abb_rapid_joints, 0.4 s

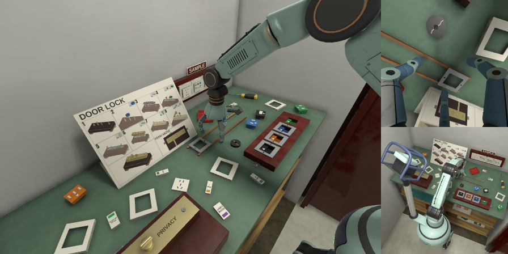R joints -3 39 84 -1 50 -91, 562 32 74, 0 -1 -100, -10 100 -1, 97, tips 0 -56 147, 49 28 147, -48 28 146. Torso joints 288. Base. Camera 160 465 547, 64 -48 -60, -63 -77 -6
MoveAbsJ [-3.3,38.9,83.9,-1.1,50.3,-91.5], vmax, fine, tool0;
g_MoveTo 96.5;
Set_thumb [0.0,-56.1,146.7];
Set_index [49.2,28.3,146.9];
Set_middle [-48.4,28.0,146.4];
Set_torso [287.9];
Set_base [0.0,0.0,0.0];

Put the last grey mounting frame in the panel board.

MoveAbsJ [-8.7,47.1,72.2,-1.4,53.6,-86.1], vmax, fine, tool0;
g_MoveTo 96.2;
Set_index [49.4,28.8,146.9];
Set_middle [-49.2,28.4,146.0];
